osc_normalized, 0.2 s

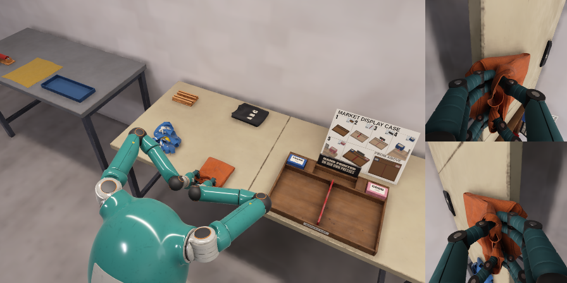R 493 -42 835, 74 3 -67, -67 1 -74, 0, tips 0 -9 143, 12 7 145, -12 9 146. L 494 57 835, 74 -2 -67, 67 3 74, 1, tips 0 10 144, 12 -9 145, -12 -8 145. Base. Camera -372 -545 2176, 61 36 -71, 49 -87 -1

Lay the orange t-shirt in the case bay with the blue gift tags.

[-0.009, 0.002, -0.002, 0.004, -0.004, 0.006, 1.00, 0.000, 0.000, 0.000, 0.000, 0.000, 0.000, 0.000, 0.000, 0.000, -0.010, -0.005, -0.004, 0.000, 0.000, 0.000, 0.99, 0.000, 0.000, 0.000, 0.000, 0.000, 0.000, 0.000, 0.000, 0.000, 0.000, 0.000, 0.000]
